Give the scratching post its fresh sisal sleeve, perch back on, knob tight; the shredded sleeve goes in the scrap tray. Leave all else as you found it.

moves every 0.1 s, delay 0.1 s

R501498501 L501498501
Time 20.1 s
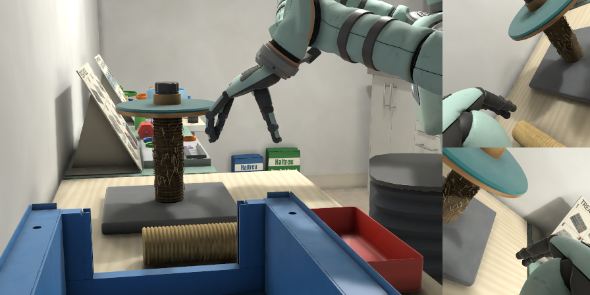C511 R512543570500600500403500524081t513490603i518589604m503590605e554473633 L509538477500600500597500476081t513510603i518411604m503411605e584512423

R502495501e502493497 L502495501e501492499
R502487500500500501500e506479493 L503487500500500501500e504477498
R503478500e510469491 L503478500e505464498
R503473500e511466491 L503473500e503461499
R502475501e510469491 L502474501e501463500
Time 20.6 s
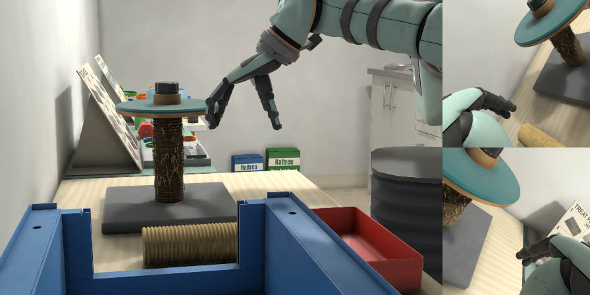C511 R513536570499600500403499524081t513490603i518589604m503590605e557464630 L509531477499600500597501476081t513510603i518411604m503411605e586503422

R500478501e509472492 L500477501e500466500
R499485501e506478492 L500485501e500472500
R499493501e503485493 L499493501500500499500e500479500
R501499501500500499500e500494496 Le500490501
Re499501499
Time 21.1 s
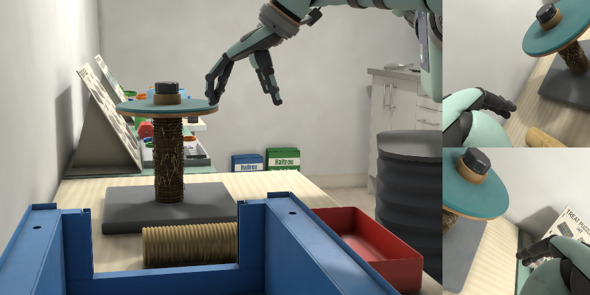C511 R512528570499600500403499524081t513490603i518589604m503590605e561450626 L509523477500600500597500476081t513510603i518411604m503411605e587487422

R501499501
hold
hold
R502498500499500500500
R504499498497501499500e500500500
R507502495493503496500e499502500
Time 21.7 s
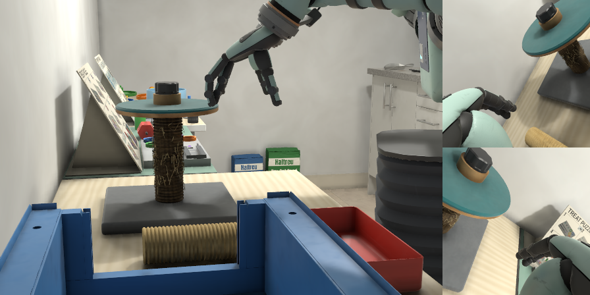C511 R512529570501600500403501524081t513490603i518589604m503590605e561450626 L509524477500600500597500476081t513510603i518411604m503411605e586486422

R509505491489505493500e498505502
R512506487486507490500e497508504
R515505483482509487500e497509506
R517503478478512485500e497509505
R518500473474515483500e497511508 L502498501
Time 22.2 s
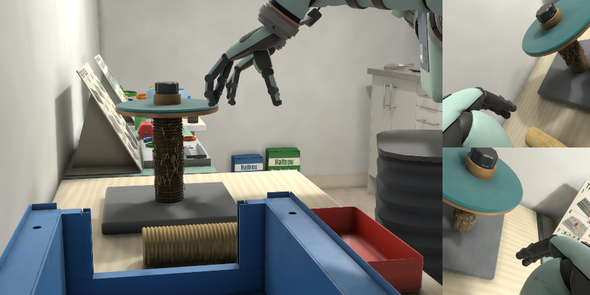C511 R518532562515596477408522532081t513490603i518589604m503590605e560453628 L509524477500600500597500476081t513510603i518411604m503411605e586486422

R518496469471517480500e496515510
R515489467468520477500e497515512
R511481466465524475500e497516511
R505473466463528472500e497519512
R497465470461531469500e497521514
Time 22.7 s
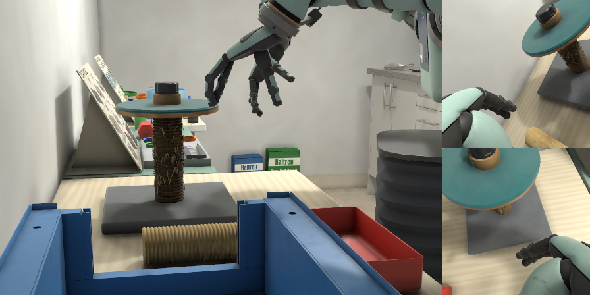C511 R526527543527558423440573533081t513490603i518589604m503590605e559459633 L509524477500600500597500476081t513510603i518411604m503411605e587487422

R486459476460534466500e498523515
R474456486459537463500e499523515
R462456498458540460500e500523515
R452460512458541457500e501523515
R447468525459542455500e502524515
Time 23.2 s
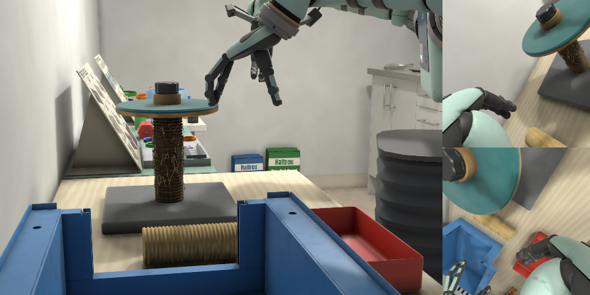C511 R514504531475483405509598480081t513490603i518589604m503590605e558470640 L509524477500600500597500476081t513510603i518411604m503411605e587486422

R445477538459543453500
R449485546459543452500
R458492549459541451500e503514510
R470495547458539451500e504511510
R484496542459537452500
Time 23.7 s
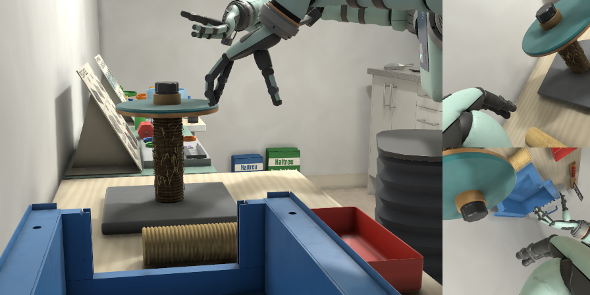C511 R483493554404493474523528407081t513490603i518589604m503590605e560479647 L509524477500600500597500476081t513510603i518411604m503411605e587487422

R498495536460535453500
R510495531462535455500
R518494529464535458500
R522493532468536461500e506489507
R523492537474537466500e507489508
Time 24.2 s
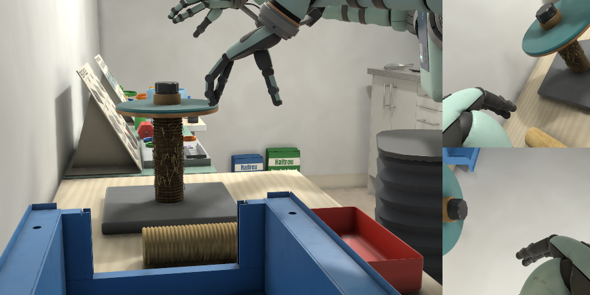C511 R483494574431572512450465420081t513490603i518589604m503590605e563477651 L509524477500600500597500476081t513510603i518411604m503411605e587486422

R522491541479537472500e507491508
R520490543484535477500e508492509
R519489543488532482500e508490508
R517488540491530486500e508491508
R515488537494527489500e506495506
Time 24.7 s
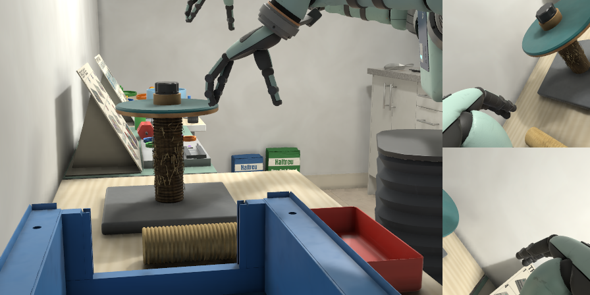C511 R496492596482598506403483484081t513490603i518589604m503590605e567472657 L509524477500600500597500476081t513510603i518411604m503411605e587486422

R513489533496523492500e506496506
R512489529497519494500e505497505
R510490524498515496500e504497504
R508492518499511497500e503496502
R506494513500508498500e502499502
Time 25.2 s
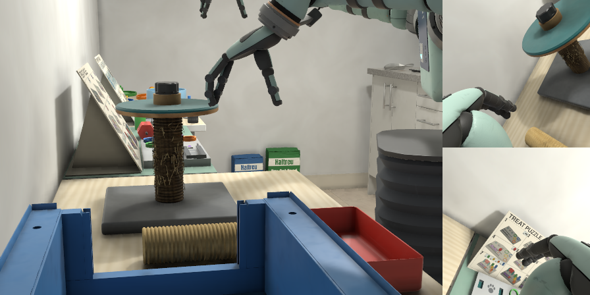C511 R502487611498600500403498523081t513490603i518589604m503590605e571469660 L509524477500600500597500476081t513510603i518411604m503411605e587487422

R504495507
R502498503500502500500
hold
hold
hold
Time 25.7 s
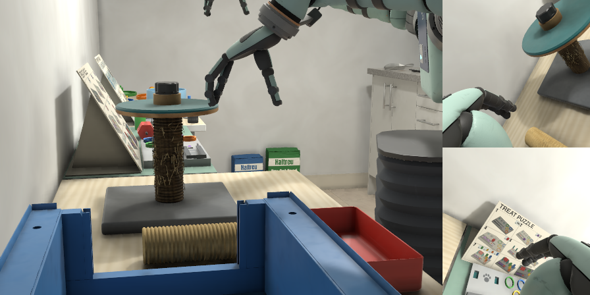C511 R504485615500600500406500533081t513490603i518589604m503590605e572469661 L509524477500600500597500476081t513510603i518411604m503411605e587487422

hold
R503498501
hold
R503498501
hold
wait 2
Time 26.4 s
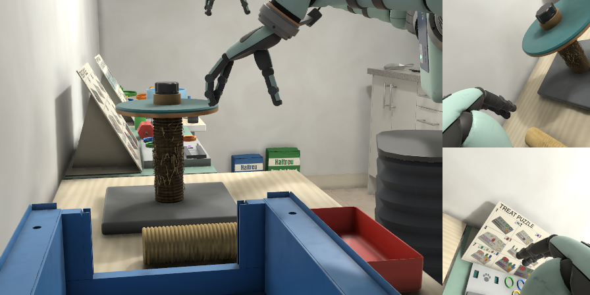C511 R504485615500600500405500533081t513490603i518589604m503590605e572468661 L509524477500600500597500476081t513510603i518411604m503411605e587487422

B500500503
B499501514
B498502530
B497502545
B496503556
B495503564
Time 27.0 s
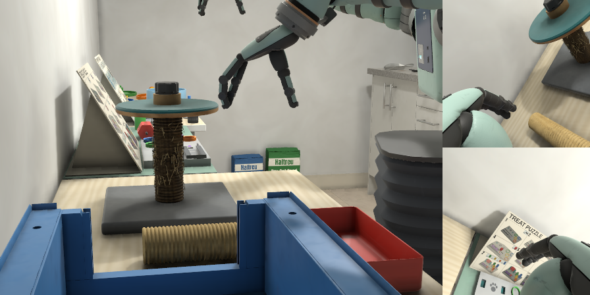C511 R500485605500600500403500525081t513490603i518589604m503590605e564468656 L516523467500600500599500484081t513510603i518411604m503411605e598487418

B495503567
B496503565
B496503559
B497503549
B498502536
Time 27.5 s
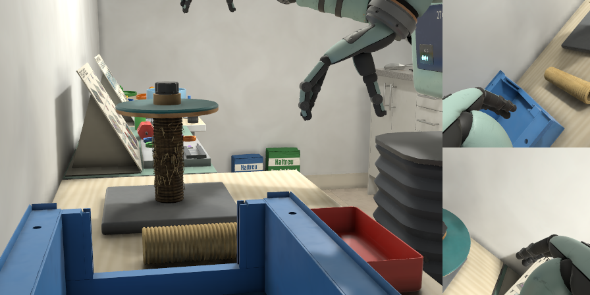C511 R493485570500600500400500501081t513490603i518589604m503590605e543468635 L542524440500600500600500508081t513510603i518411604m503411605e633487413

B499501520
hold
hold
hold
hold
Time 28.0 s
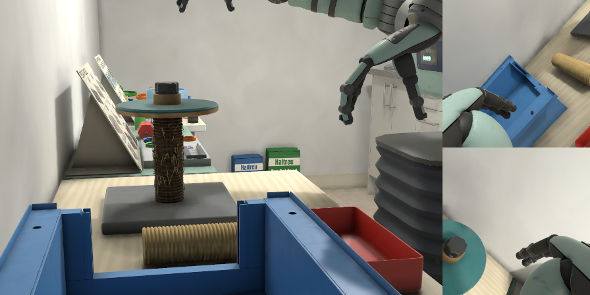C511 R493485560500600500400500493081t513490603i518589604m503590605e538468628 L550524434500600500599500515081t513510603i518411604m503411605e643487413

hold
R496507493t500502501i500498501m500498500 L495501508505500501500
R489515487t500507502i500495501m500497500 L487504517510499503500
R485519484t500502501i500498501m500498500 L481507523514498504500
R485521483t500506501i500494501m500496500 L478509526516499504500
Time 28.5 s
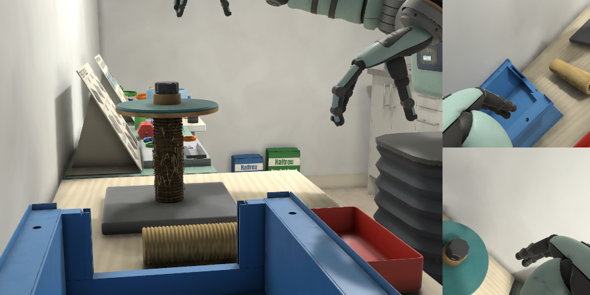C511 R490488556500600500400500493081t513492604i518587605m503588605e536471625 L547525437498600508599500516081t513510603i518411604m503411605e641485413

R486521482t500518503i500487502m500492501 L477509527517499504500e478479501
R487520482t500504500i500495500m500495500 L479508526518498505500e479505498
R487520483t500500499m500496500 L479507526518498505500e482535494
R487519482i500501499m500496500 L478509528518499505500
R487520482t500498499 L476510530517499504500
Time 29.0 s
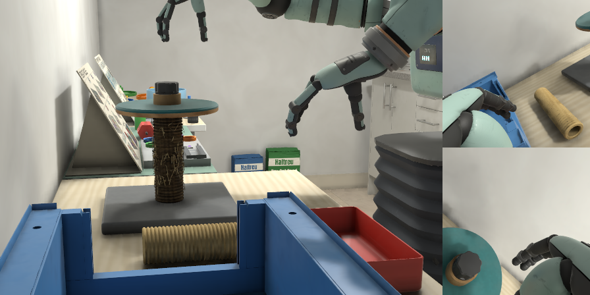C511 R483499547500600500400500494064t513503606i518577606m503581606e532478614 L536530450491593535598502519081t513510603i518411604m503411605e631485412

R486520483t500502500i500497500m500495500 L475510531517498504500
R487519485500499501500t500504500 L473511533517498505500
R489516487 L473512535517498505500t500499500i500501500
R494509493t500508500i500495500m500497499 L472512536517498504500m500501500
Rt500500499i500499500m500500499 L471513536516498504500t501500500m500501500
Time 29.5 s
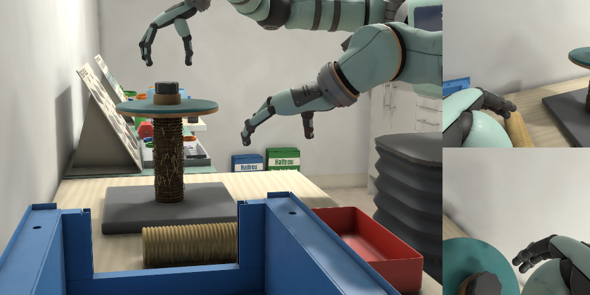C511 R474512536500600501400500493061t513502605i518576606m504576605e531485603 L519537470483574565597502523081t513510603i518411604m503411605e617511415

R502498501t500507500i500496500m500498500 L470513537515498505500t500500501
Rt500498500i500502500m500501501 L470513537515498504500t500499500m500501500
L470513537514498504500i500501500m500501500
L470514537513498504500t500498501i500501501m500502500
Rm500501500 L469514537513498504500
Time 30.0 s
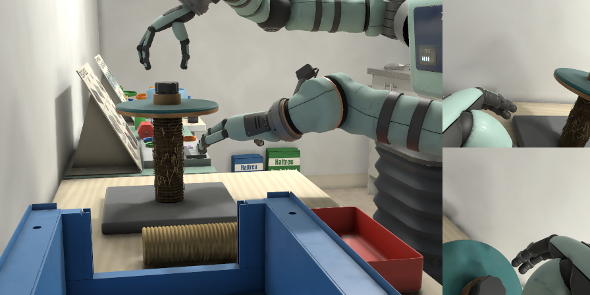C511 R474512535500600500400500493057t513505605i518575606m504575606e531485603 L502544490477551583597502526081t513509603i518412604m503412605e602533429

L469514537513498503500i500502501m500501500
L470514537512498503500m500501500
L471513536512498503500i500501500
L475511531510498503500t500495501i500503501m500502500
L480509523507498502500t500499500i500499500m500501500
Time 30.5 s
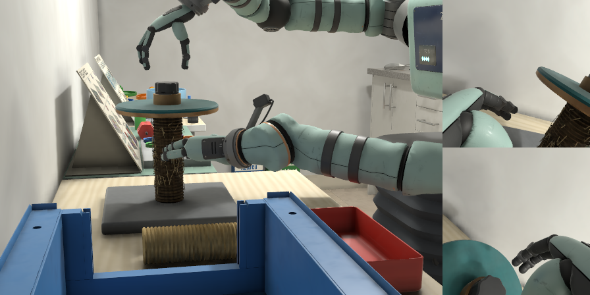C511 R473513536500600500400500493059t513504605i518575606m504576606e531485603 L485551511473528592596500528081t513508604i518415605m503413605e587543449

L489505512504498501500i500499500
Li500499500
hold
hold
hold
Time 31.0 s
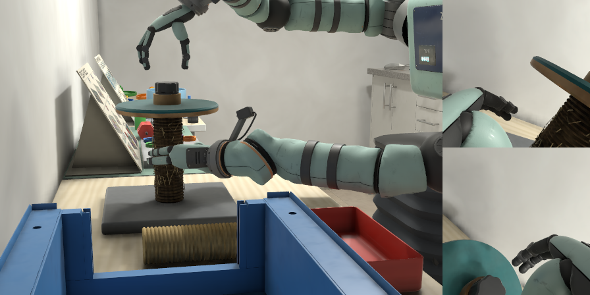C511 R474512536500600500400500493059t513504605i518575606m504576606e531485603 L479554518471521593596500529080t513507604i518414605m503414605e582544456

hold
L502497501
R501498500 L503496501
R501498500
L502497501
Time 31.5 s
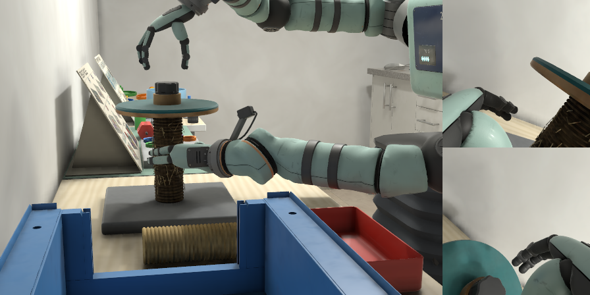C511 R473512535500600500400500493059t513504605i518575606m504576606e531485603 L479554517471521593595500530080t513507604i518414605m503414605e582544456

hold
hold
R501509501i500501500 L498500512t500498501
R502519501t500506500i500497500m500498499 L495503523i500501500m500502500
R502523502t500501500i500499500m500498500 L493505528t500496501m500501500
R501520502t500507500i500496500m500497500 L493505529t500489501i500505501m500504500
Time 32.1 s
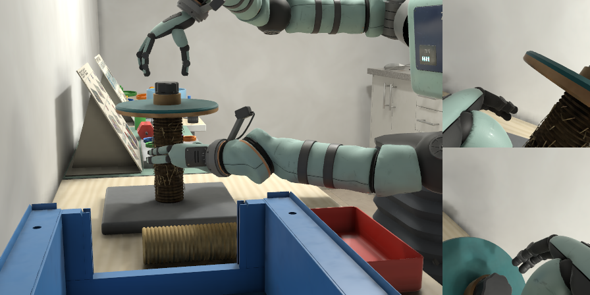C511 R473516535500600500400500493059t513504605i518576606m504576606e531488603 L478554521471521593596500530079t513506605i518414605m503414605e581544459

R502511501t501518498i500489499m500493499 L493505527500500500500t500499500i500502500m500501500
Rt500498500i500500499m500499500 L495504522t500492501i500507501m500505500
Ri500503500m500502500 L498501513t499505499i500499499m500500501
Rt500491499 Lm500499500
Rt500496499m500502500 Li500497499m500498500
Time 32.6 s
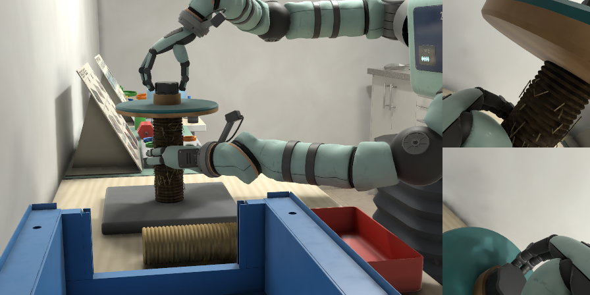C511 R474523536500600500400500493047t513511605i518570605m504571605e531491604 L474558534471520594596500529067t513499606i518420606m504419605e576544470

Rt500499500 Lt500501499i500502500m500502500
Rt500507500i500496500m500497500 Lt500494500i500508500m500509500
Rt500502500i500499500m500498500 Lt500489500i500512500m500512500
Rt500507500i500497500m500498500 Lt500489500i500511500m500511500
R501499501t500499500i500500499 Lt500490500i500510500m500510500
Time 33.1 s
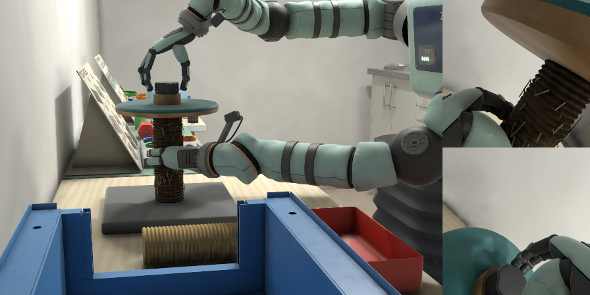C511 R474523536500600500400500493052t513507604i518572606m504572605e531491604 L474558535471521593596500530065t513500605i518423605m504422606e576544470

Ri500500499 Lt500499500i500502500m500501500
Ri500501500 Lt501482498i500512499m500506498
Lt502464492i499523496m500511497
Lt504456486i499529493m500515496
Lt504457487
Lt504455484i500532491m500518496
hold
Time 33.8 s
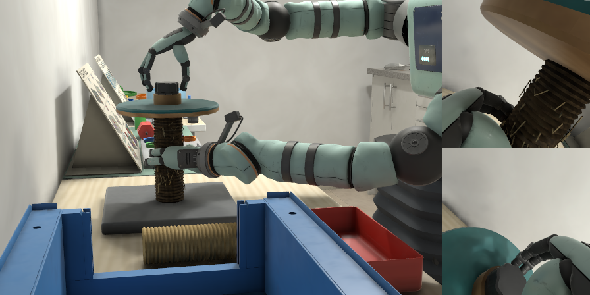C511 R474523536500600500400500493051t513508604i518572605m504571605e531491604 L474558535471521593595500530049t513491605i517430605m503429605e576544470

Lt504459486i499530492
Lt503463489i498526494m501515497
Lt502469493i499522496m500512498
R502498500 Lt501474495i500519497m500511498
L503497500t501477496i500517498m500510498
Lt501478497i500516498m500509499
Lt501477497
Lt502470494i499521497m500512498
Lt503464491i499525495m501514497
R497498503 Lt503458487i499529493m501516496
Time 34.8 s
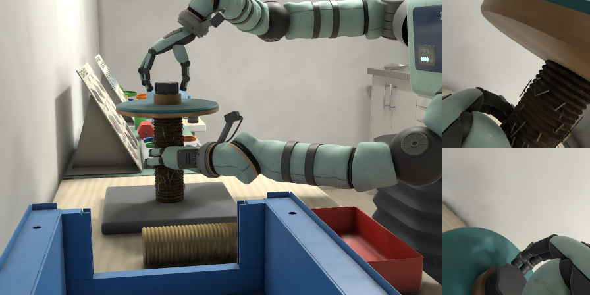C511 R474523536500600500400500493051t513508604i518572605m504571605e531491604 L474558534471521593596500530050t513492605i518430605m503430605e576544470

R488498509 Lt504457486i499530492m501517496
R483498511 Lm500517496
R483498510 Lt503460487i500529493
R483498505t500508501 L502497500t503464489i500527494m500516496
R483498497t503510501 Lt503468492i500524495m500514497
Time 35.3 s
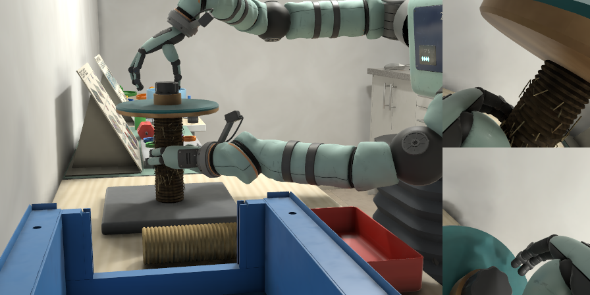C511 R467523540500600500400500492059t510500604i518572605m504571605e531491604 L474558535471521593595500530049t512491605i517430605m503429605e576544470

R487498489t506510501 Lt502472494i500521496m500512497
R492498483t508509500 Lt502474495i500519497m501511498
R499498480t509505500 Lt502476496i500518498m501510498
R507499479t510500500 Lt502476497i500517498
R514499482t510495501 Lt502475496
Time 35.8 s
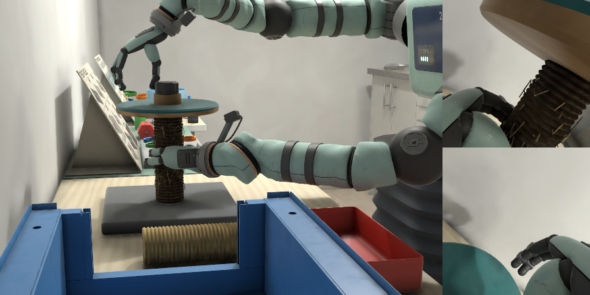C511 R460522536500600500400500492043t509516604i518572605m504571605e532489594 L474558535471521593596500530050t512492604i518430605m504430605e576544470

R519499489t507490501 Lt502469494i499521497m500512498
R520500497t503487501 Lt503463491i499524495m500513497
R519500505t499486500 Lt503459487i499528493m500515496
R515499511t496487500 Lt504458487i500529493m500516496
R511499515t494490500
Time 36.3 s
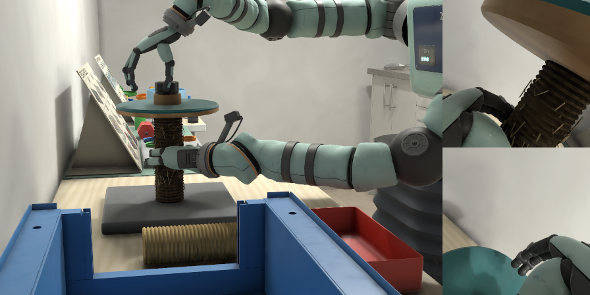C511 R468522531500600500400500493049t521510604i518572605m504571605e531491596 L474558534471521593596500530049t513492605i517430605m504430605e576544470

R505498517t493494500 Lt503460488i499528493
R499498517t492499500 Lt503464490i499526494m500514497
R493499515t491503500 Lt502468492i499523495m500513497
R488498511t491507500 Lt502471494i500521496m500512498
R485498505t494510500 Lt502474495i500519497m501511498
